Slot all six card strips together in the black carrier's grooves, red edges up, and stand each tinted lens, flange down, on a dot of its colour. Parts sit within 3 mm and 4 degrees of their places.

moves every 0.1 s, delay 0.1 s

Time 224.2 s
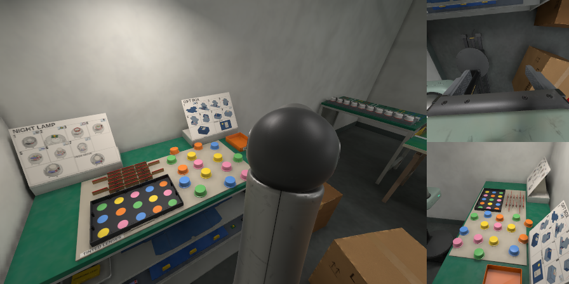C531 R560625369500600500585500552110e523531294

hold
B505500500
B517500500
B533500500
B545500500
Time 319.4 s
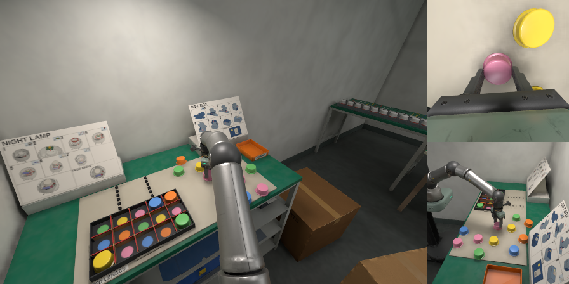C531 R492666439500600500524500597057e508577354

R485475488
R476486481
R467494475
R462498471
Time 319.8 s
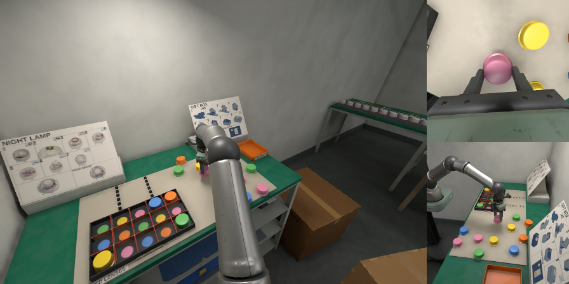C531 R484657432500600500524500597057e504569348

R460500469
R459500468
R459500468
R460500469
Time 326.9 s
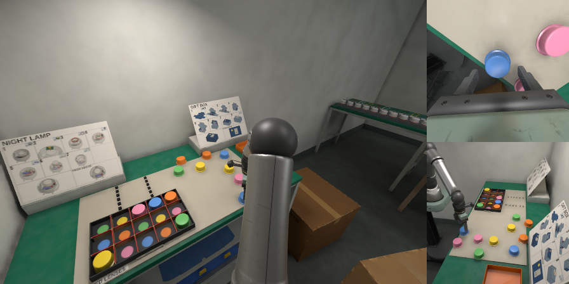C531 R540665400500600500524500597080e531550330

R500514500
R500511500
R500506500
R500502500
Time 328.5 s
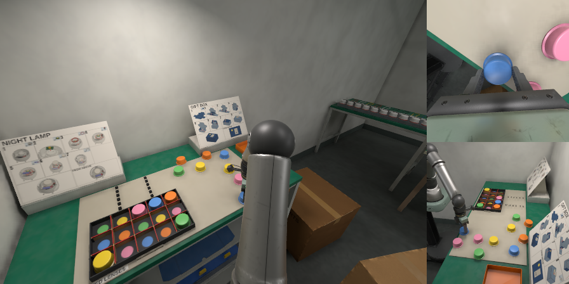C531 R540670399500600500524500597057e532551332

R493470496
R482475491
R470485485
R460494480
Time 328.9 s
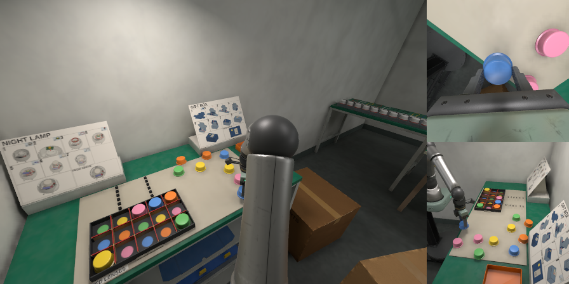C531 R536658398500600500524500597057e529546325

R454499477
R451500475
R450500475
R450500475
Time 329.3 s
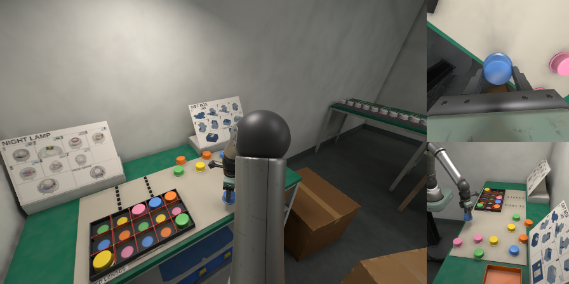C531 R516657387500600500524500597057e521540318

R451500476
R451500476
R451500476
R451500475
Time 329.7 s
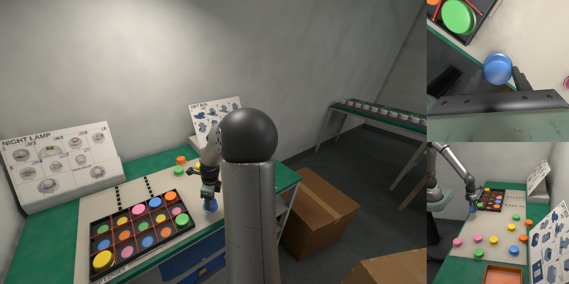C531 R491657375500600500524500597057e511537311

R451500475
R451500475
R451500475
R451500476
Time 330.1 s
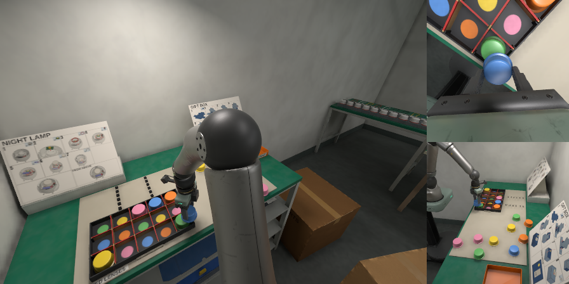C531 R469657364500600500524500597057e503536307

R451500476
R452500476
R454501477
R461505481
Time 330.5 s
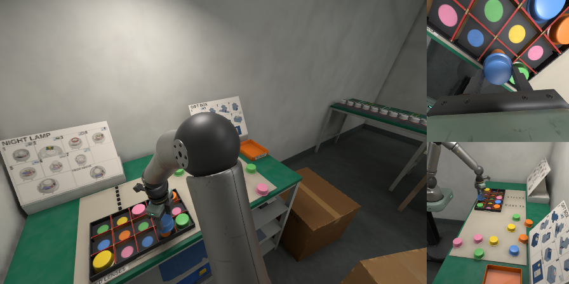C531 R450657354500600500524500597057e497537306

R469509485
R480509490
R488506494
R495503497
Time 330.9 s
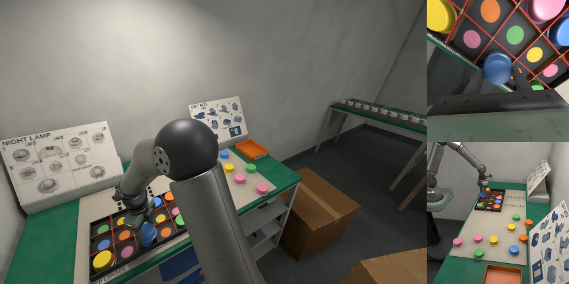C531 R436660347500600500524500597057e489540307

R499501499
hold
hold
R500504500
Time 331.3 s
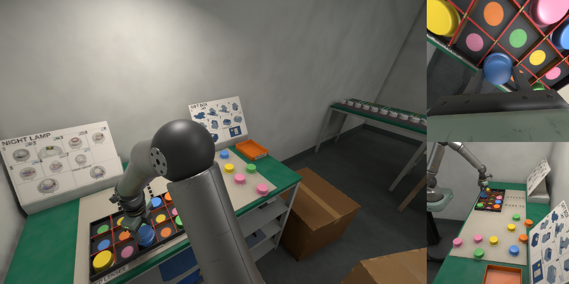C531 R435661346500600500524500597057e488540308

R500509500
R500515501
R500517501
R500515500
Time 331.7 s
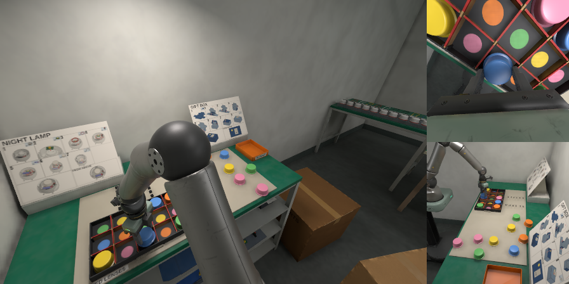C531 R435666347500600500524500597057e487542309

R500511500
R500507500
hold
R500501500
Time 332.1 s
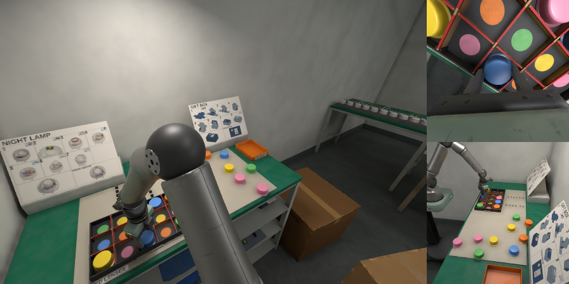C531 R435670347500600500524500597057e484544312

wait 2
R500500500500500500510
R500500501500500500506
hold
R500500500
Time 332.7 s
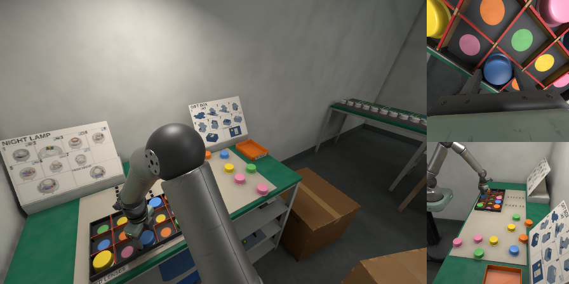C531 R435670347500600500524500597063e484544312

R500497500
R500491500
R502485502
R506480505
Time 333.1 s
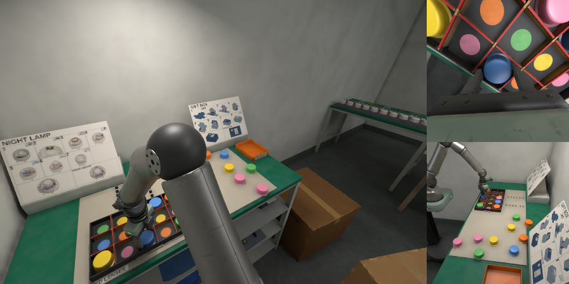C531 R435668347500600500524500597063e485543311

R514481511
R524489519
R532497527500500500517
R537500531
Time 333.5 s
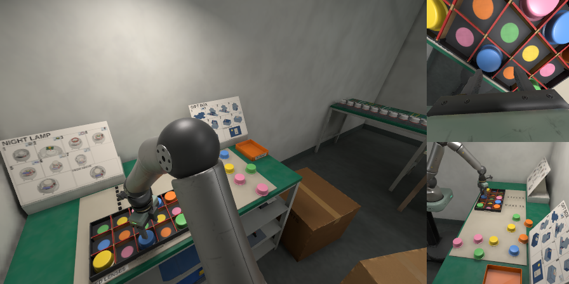C531 R443661354500600500524500597064e493540310

R539500532
R539500533
R539500533
R539500532
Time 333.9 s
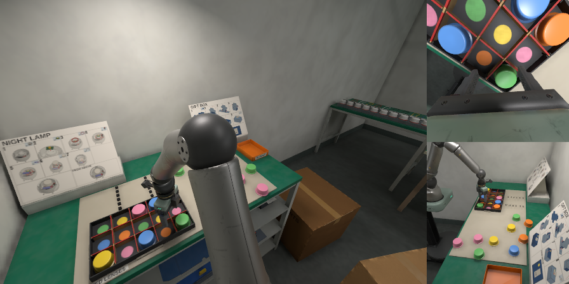C531 R460661368500600500524500597080e500541315

R538500532
R538500532
R539500533
R539500533
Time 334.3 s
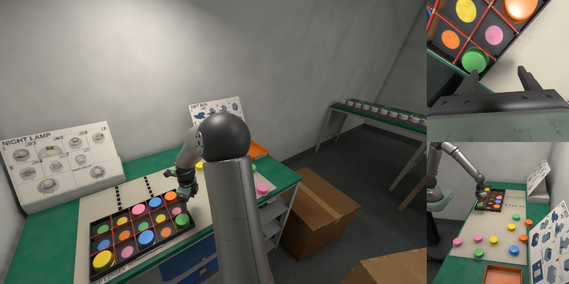C531 R477661382500600500524500597080e507543322

R539500532
R539501532
R539500532
R538500533
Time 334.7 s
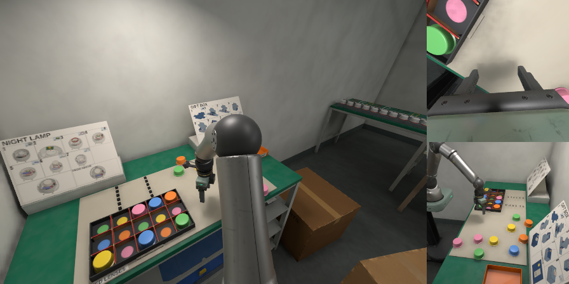C531 R493661395500600500524500597080e513546327

R538500533
R539500532
R539500532
R539500533
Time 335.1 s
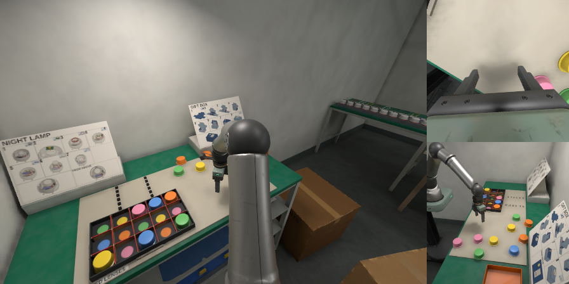C531 R512661412500600500524500597080e522555337

R538501532
R537501531
R533502528
R528506523
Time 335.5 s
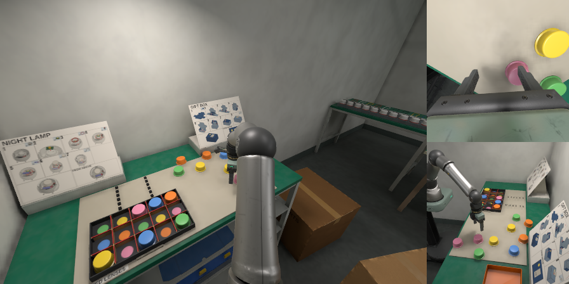C531 R529661426500600500524501597080e529565345

R520508516
R512507510
R506504506
hold
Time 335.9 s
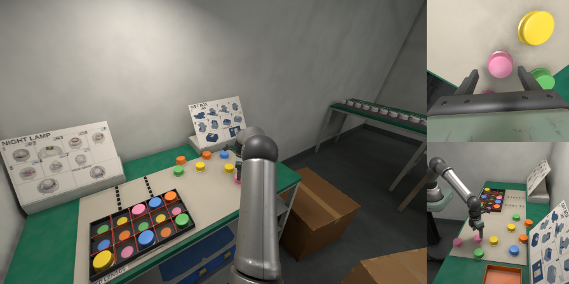C531 R536664432500600500524501597080e532570349

hold
hold
R500506500
R500513501
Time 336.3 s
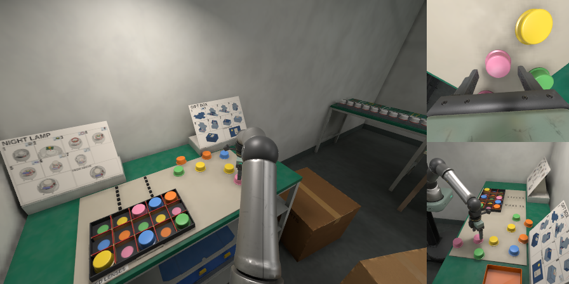C531 R537664433500600500524500597080e532571349

R500515501
R500512500
R500508500
R500505500
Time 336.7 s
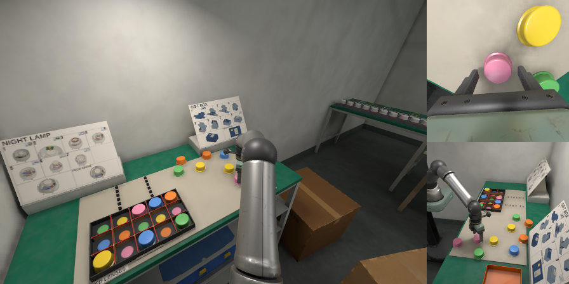C531 R537670433500600500524500597080e532574351

hold
hold
R500500500500500500473
hold
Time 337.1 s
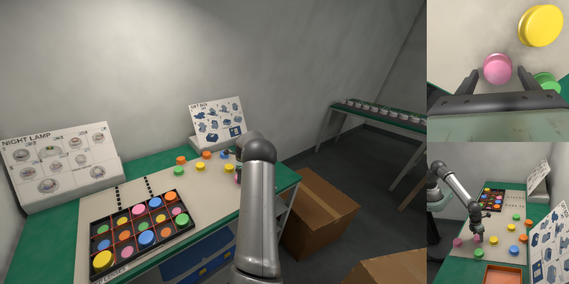C531 R537671433500600500524500597072e532574351

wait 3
R500500500500500500495
hold
hold
R500493500
R499484500
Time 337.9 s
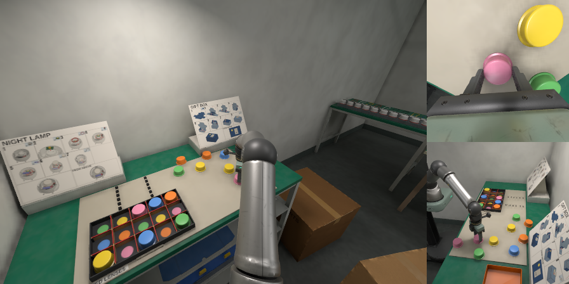C531 R537670433500600500524500597057e532573351

R497474498
R493469495
R484475487
R475485479
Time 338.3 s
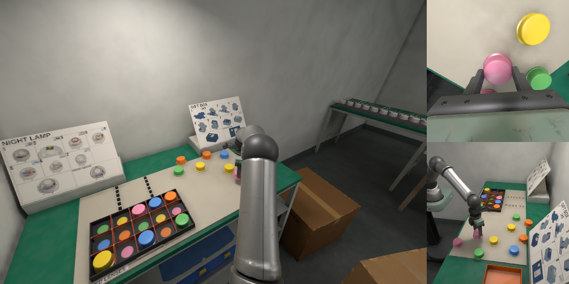C531 R533658430500600500524500597057e530566346

R466494472
R460498468
R457500466
R458500466
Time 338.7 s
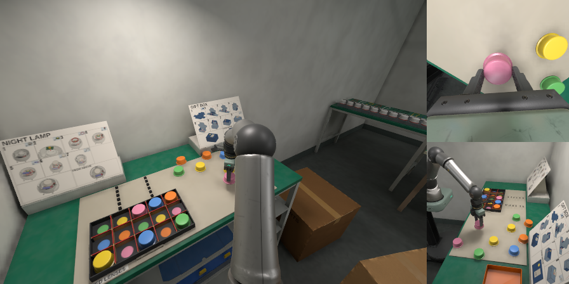C531 R519657418500600500524500597057e525557339

R458500466
R458500466
R458500466
R458500466
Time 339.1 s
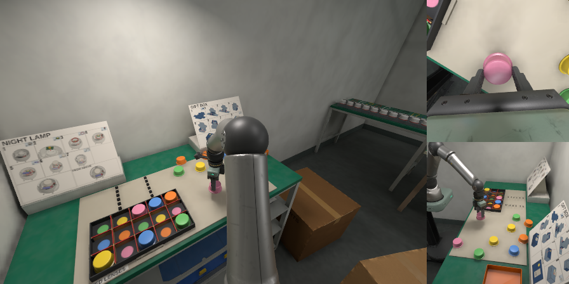C531 R500657403500600500524500597057e517549330

R458499466
R458499466
R458500466
R458500466
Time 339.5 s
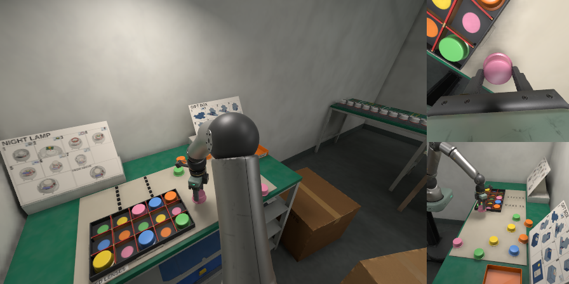C531 R481657388500600500524500597057e509543322

R458500466
R458500466
R457500466
R458500466
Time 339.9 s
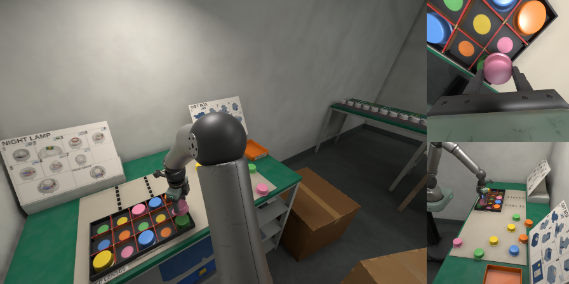C531 R460657370500600500524500597057e500540314

R458500466
R458500466
R457500466
R458500466
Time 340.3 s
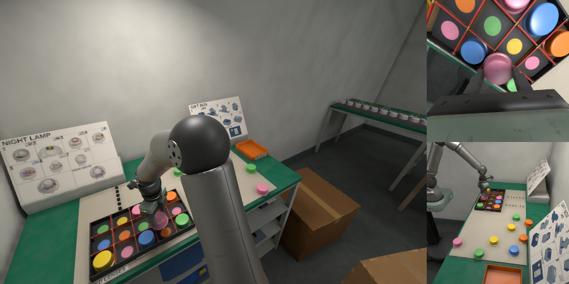C531 R443657357500600500524500597057e495540310

R459500467
R461501469
R467505474
R474509479
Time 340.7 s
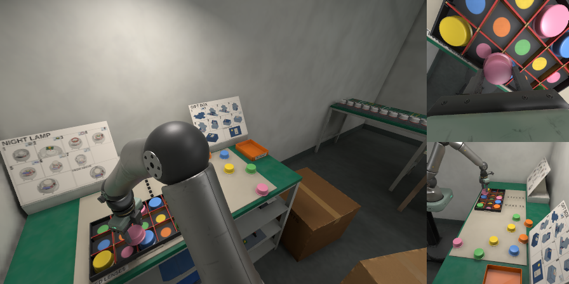C531 R425657342500600500524500597057e486541306

R483508486
R490506491
R495503496
hold
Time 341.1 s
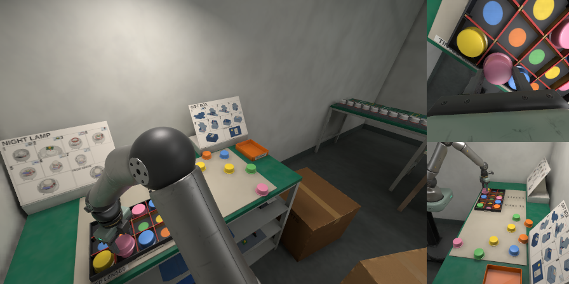C531 R419661337500600500524500597057e480543306

hold
hold
R501505500
R501510500
R500514500
